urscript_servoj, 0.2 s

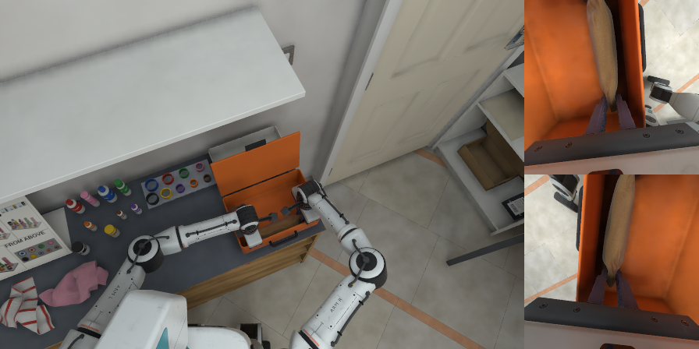R joints 94 46 -117 78 98 -67 -84, 527 -337 27, 0 0 -100, 92 39 -1, 21. L joints 75 -17 -91 53 77 -84 4, 446 -144 27, 0 0 -100, -92 -38 0, 21. Torso joints 352. Base. Camera 146 -194 1281, 40 0 -91, 0 -100 -1
servoj([1.6357, 0.8092, -2.0460, 1.3587, 1.7135, -1.1692, -1.4578]) # right
rq_move(213) # right
servoj([1.3123, -0.2966, -1.5936, 0.9302, 1.3379, -1.4653, 0.0632]) # left
rq_move(213) # left
set_torso([0.352])
set_base([0.000, 0.000, 0.0000])

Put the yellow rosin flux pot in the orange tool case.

servoj([1.6618, 0.8170, -2.0328, 1.3689, 1.7193, -1.2034, -1.4578]) # right
servoj([1.3373, -0.2878, -1.5721, 0.9513, 1.3479, -1.4931, 0.0697]) # left
set_base([0.000, 0.000, -0.0001])
